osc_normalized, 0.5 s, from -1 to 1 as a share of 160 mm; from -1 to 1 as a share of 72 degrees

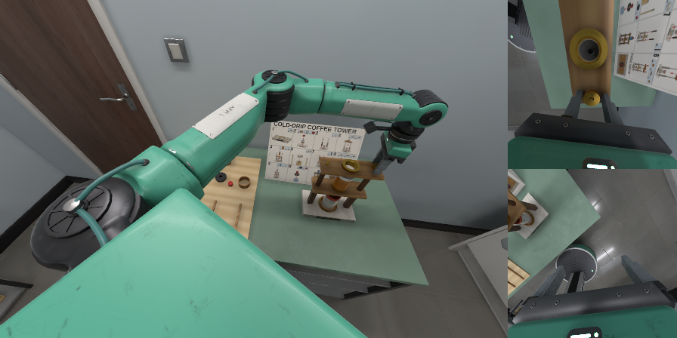R 487 -313 1148, 0 0 -100, 0 -100 0, 110. L 681 -35 1037, 0 -1 -100, 95 30 -1, 38. Base. Head 38 49. Camera 117 46 1475, 51 41 -76, 62 -78 0

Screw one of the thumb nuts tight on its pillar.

[0.000, 0.000, 0.000, 0.000, 0.000, 0.000, -1.00, 0.000, 0.002, -0.001, 0.001, 0.001, 0.003, 0.99, 0.000, 0.000, 0.000, 0.000, 0.000]
